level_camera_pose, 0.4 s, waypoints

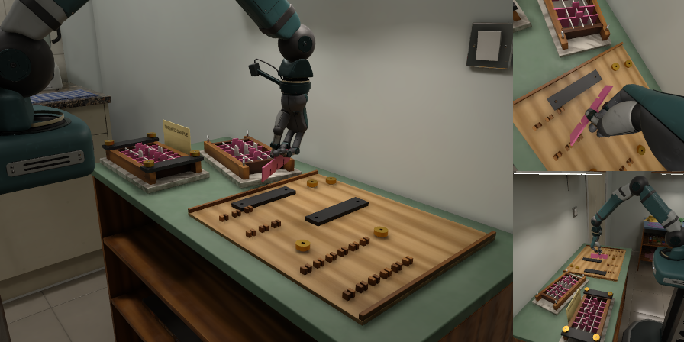R 47 288 927, -37 79 -48, 48 61 63, 0, tips 36 58 115, 20 41 118, 5 40 110. Base. Camera 1254, 0 33 94, 100 1 0
R512572482463579452548561563000t500500500i500500500m500500500 B500500500

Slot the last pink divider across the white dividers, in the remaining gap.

R508572501494581442511559580000t495503499i500498499
